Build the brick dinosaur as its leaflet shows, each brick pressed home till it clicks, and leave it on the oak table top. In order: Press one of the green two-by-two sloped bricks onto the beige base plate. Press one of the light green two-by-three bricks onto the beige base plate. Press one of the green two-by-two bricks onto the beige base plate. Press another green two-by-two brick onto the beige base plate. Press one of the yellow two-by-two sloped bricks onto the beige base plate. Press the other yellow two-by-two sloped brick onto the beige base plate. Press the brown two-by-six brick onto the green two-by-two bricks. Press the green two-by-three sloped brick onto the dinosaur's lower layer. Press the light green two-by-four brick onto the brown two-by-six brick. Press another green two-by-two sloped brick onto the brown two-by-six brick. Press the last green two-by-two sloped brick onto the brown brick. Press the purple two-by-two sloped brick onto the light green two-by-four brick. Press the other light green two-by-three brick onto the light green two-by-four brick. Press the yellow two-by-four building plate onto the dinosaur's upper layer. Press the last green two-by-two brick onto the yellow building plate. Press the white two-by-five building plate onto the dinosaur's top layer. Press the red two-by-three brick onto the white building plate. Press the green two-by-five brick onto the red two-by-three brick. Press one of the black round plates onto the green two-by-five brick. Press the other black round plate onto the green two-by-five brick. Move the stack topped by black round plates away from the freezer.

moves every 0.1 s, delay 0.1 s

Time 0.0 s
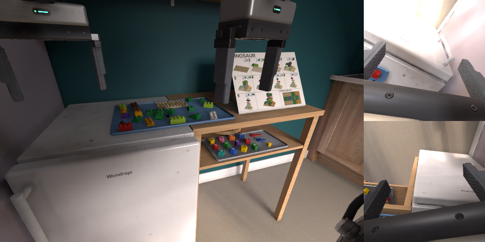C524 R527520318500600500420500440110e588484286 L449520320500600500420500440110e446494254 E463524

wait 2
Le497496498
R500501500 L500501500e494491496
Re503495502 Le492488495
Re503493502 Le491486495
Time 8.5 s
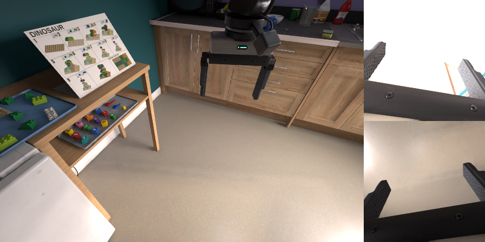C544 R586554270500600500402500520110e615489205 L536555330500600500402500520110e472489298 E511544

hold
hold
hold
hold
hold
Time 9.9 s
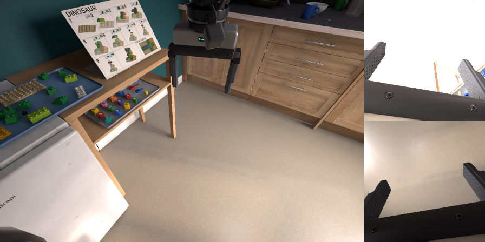C546 R588554265500600500403500526110e613488198 L508557332501600500402501521110e447483303 E515546

L440506507500497501500e441518500
L440505507500497500500e442522496
L440505507500497501500e445524491
L441505507500497501500e449527488
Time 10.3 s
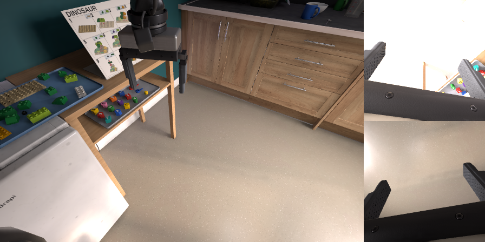C546 R588554265500600500403500526110e613488198 L482560334501600500401501517110e421490303 E515546

L441505507e452528484
L440505507500498500500e455530481
L440506507500497501500e460530479
L442506507500497501500
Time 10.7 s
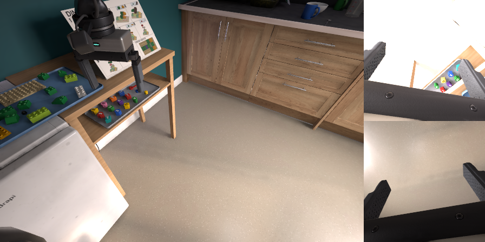C546 R588554265500600500403500526110e613488198 L457562337501600500401501513110e400502296 E515546

L453504506500498501500
L466502504500498500500
L482501502
hold
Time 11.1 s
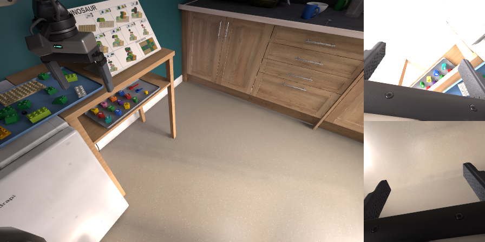C546 R588554265500600500403500526110e613488198 L438563339501600500400501510110e388512287 E515546

hold
hold
hold
B501500500
B507500500
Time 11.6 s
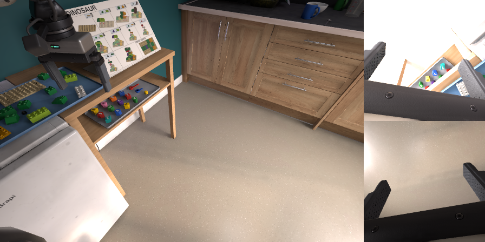C546 R588554265500600500403500526110e613488198 L438563339500600500400500510110e388512287 E515546

B520500500
B535500500
L501502503 B547500501
B555500501
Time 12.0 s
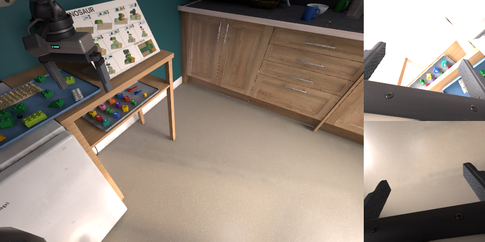C546 R588554265500600500403500526110e613488199 L438563340500600501400500510110e388512288 E515546

B560500501
B561500500
B559500500
B552500500
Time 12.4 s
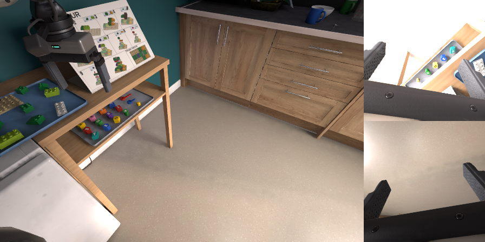C546 R588554265500600500403500526110e613488201 L438563339500600500400500510110e389512290 E515546

B542500501
B529500501
B515500500
L499499498500500500500 B505500502
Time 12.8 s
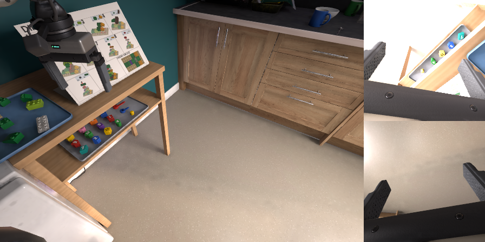C546 R588554265500600500403500526110e613488198 L438564339500600500400500510110e388512287 E515546

B504500509
B511500519
B519501528
R500501503 B526501537
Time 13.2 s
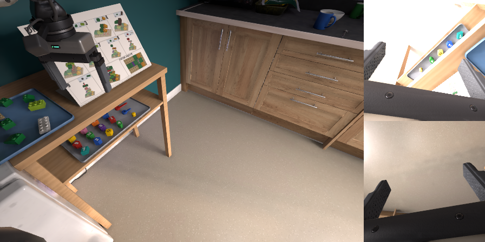C546 R588554265500600500403500526110e613488201 L438563339500600500400500510110e388512288 E515546

B531501545
L499500500 B536501553
B541502560
B545503566
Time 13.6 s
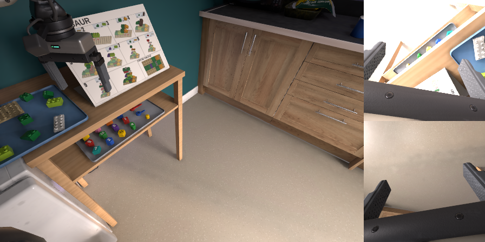C546 R588554266500600500403500526110e614488204 L438563339500600500400500510110e387512287 E515546

R499500501 B548503571
B551504576
L499500500 B553504579
B554504581
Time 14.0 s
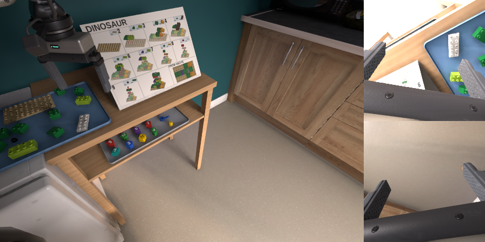C546 R588554266500600500403500526110e614488205 L438563339500600500400500510110e386512287 E515546

B555504583
B556504583
B555504582
L500501500 B553504580
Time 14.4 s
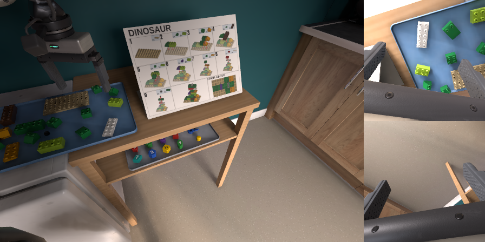C546 R588554266500600500403500526110e614488205 L438563339500600500400500510110e386512287 E515546

B551504577
B549504573
B546503568
B542502562
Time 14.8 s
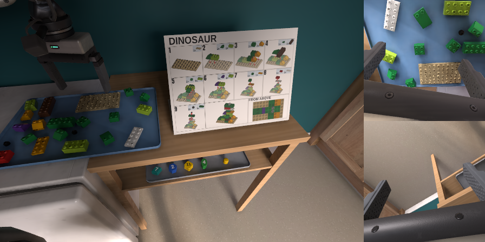C546 R588554266500600500403500526110e614488204 L438563339500600500400500510110e387512287 E515546

B537502555
B531502547
L500500500 B526501539
B521500531
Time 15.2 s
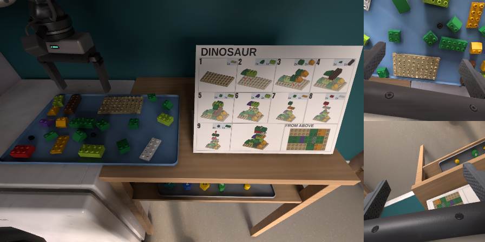C546 R588554266500600500403500526110e613488201 L438564339500600500400500510110e387512287 E515546

R501500499 L501499500 B515500522
L501499500 B508500513
R500499498
hold
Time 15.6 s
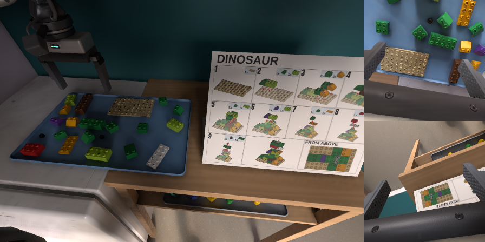C546 R588554265500600500403500526110e613488198 L438563339500600500400500510110e388512287 E515546

L501500500
hold
hold
hold
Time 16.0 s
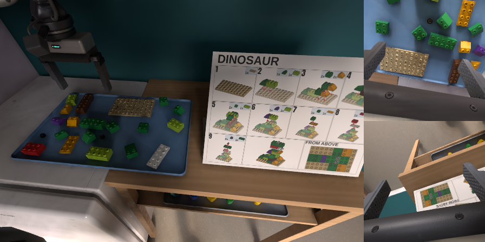C546 R588554265500600500403500526110e613488198 L438563340500600500400500510110e388512288 E515546

L488508499500492500460
L474518498500483500460
L461527497500475500460
L454531496500470500476
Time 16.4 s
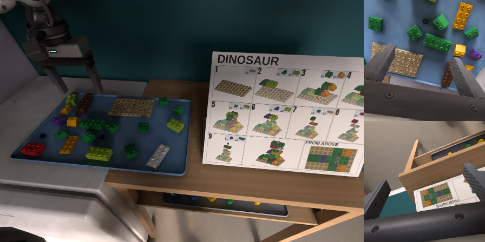C546 R588554265500600500403500526110e613488198 L433567339500600500400500498070e385515285 E515546

L452532496500467500500
L452533496500467500500
L454533497500470500500
L459532497500474501500
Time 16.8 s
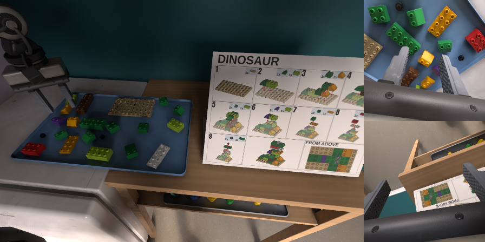C546 R588554265500600500403500526110e613488198 L413581338500600500412500453046e378527274 E515546

L473529498500482501500
L487525499500491500500
L496516500
L500508500
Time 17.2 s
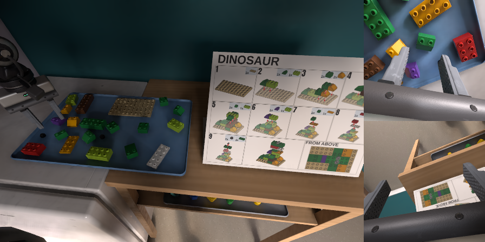C546 R588554265500600500403500526110e613488198 L401593337500600500428500431046e376532269 E515546

L501503500
hold
hold
L500509500
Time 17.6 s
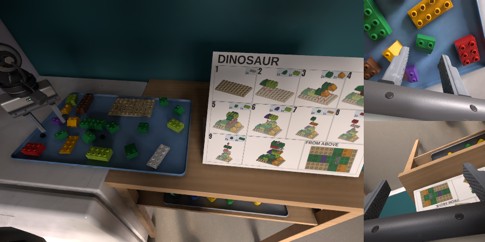C546 R588554265500600500403500526110e613488198 L401595337500600500428500430046e376532269 E515546

L500519500
L500523500500500501500
L500521500
L500515500
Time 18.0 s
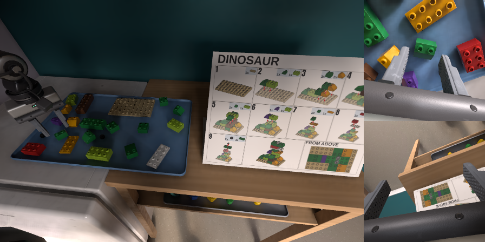C546 R588554265500600500403500526110e613488198 L401602337500600500428500431046e377531270 E515546

L500508500
hold
hold
L500500500500500500460
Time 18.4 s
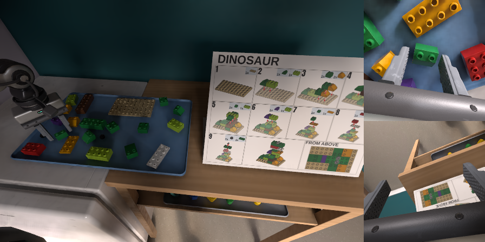C546 R588554265500600500403500526110e613488198 L401606337499600500428499430046e377531272 E515546

L500500500500500500460
L500500500500500500460
hold
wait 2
L501487500
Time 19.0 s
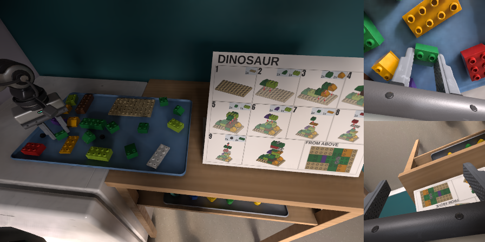C546 R588554265500600500403500526110e613488198 L401606337499600500428499430030e377531272 E515546

L502475502500499500500
L512475513500493500500
L525482525500486500500e511488529
L536490536500480500500e520486542
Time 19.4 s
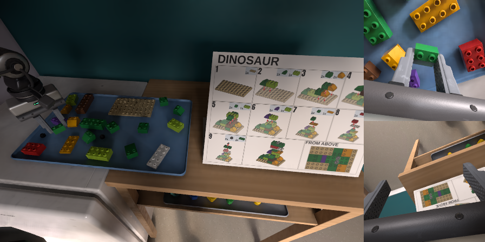C546 R588554265500600500403500526110e613488198 L404597340499600500433500426030e379528277 E515546

L541497541500476500500e529485549
L544499544501475500500
L544499544501475500500
L543499543501475499500
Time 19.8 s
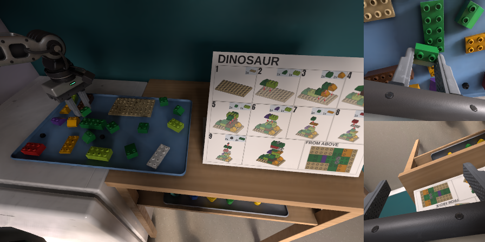C546 R588553265500600500403500526110e613488198 L419596355499600500458499409030e389524293 E515546

L539502540501477499500
L527510529501484500500
L515518515501491500500
L505515506
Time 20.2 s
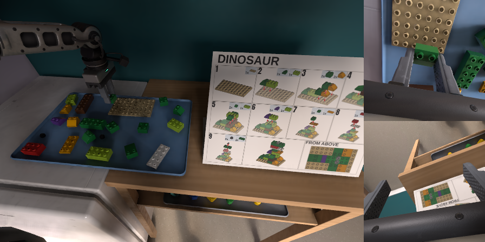C546 R588554265500600500403500526110e613488198 L436598372500600500490500400030e408525309 E515546

L500508501500499500500
hold
L499501500
hold
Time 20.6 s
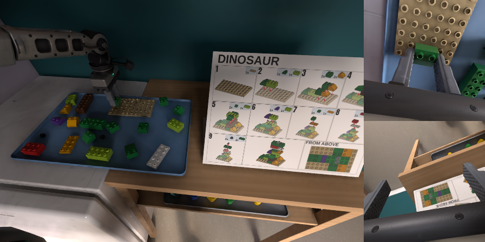C546 R588553265500600500403500526110e613488198 L437602373500600500493500400030e409526310 E515546

L500500500
hold
L500502500
L499505500500501500500
L499506500
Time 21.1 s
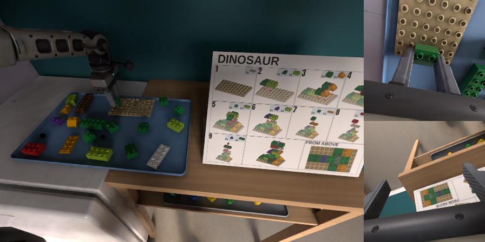C546 R588553265500600500403500526110e613488198 L437602373500600500492500400030e409526310 E515546

L499505500
L500506500
L500509500
L500512500
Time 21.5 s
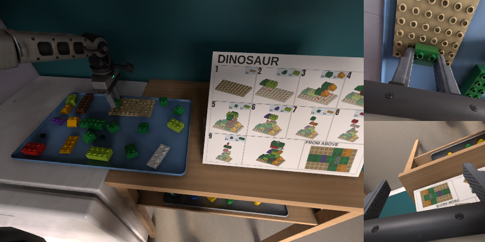C546 R588554265500600500403500526110e613488199 L436604373500600500492500400030e409528310 E515546

L500512500
hold
hold
L500507499
L500502499
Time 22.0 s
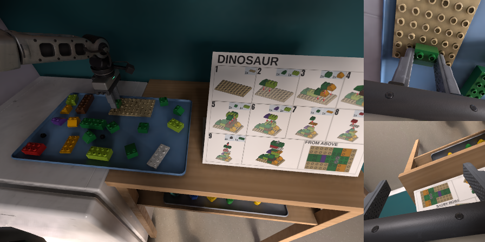C546 R588554265500600500403500526110e613488199 L436605374500600500492500400030e409528311 E515546

hold
L500501500
hold
hold
L500500500500500500511
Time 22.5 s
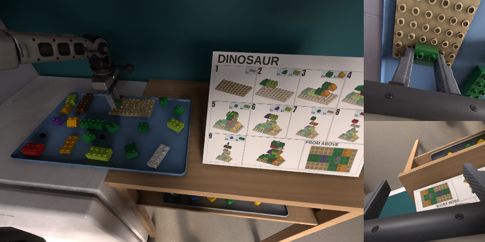C546 R588553265500600500403500526110e613488198 L436604373500600500492500400030e409528310 E515546

L500498500
L500490500
L502482499500497500504e498490498
L511479495500486500500e499484497
